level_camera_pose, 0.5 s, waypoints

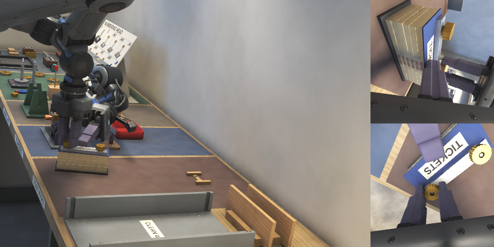R -231 496 1392, 0 100 0, 92 0 -39, 24. L -197 510 1445, -24 33 -91, -8 -94 -32, 0. Base. Camera 577, 4 28 96, 99 -15 0
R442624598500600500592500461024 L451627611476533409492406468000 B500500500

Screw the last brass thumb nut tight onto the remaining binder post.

R442624598500600500508500400000 L450628611476534409492406467000
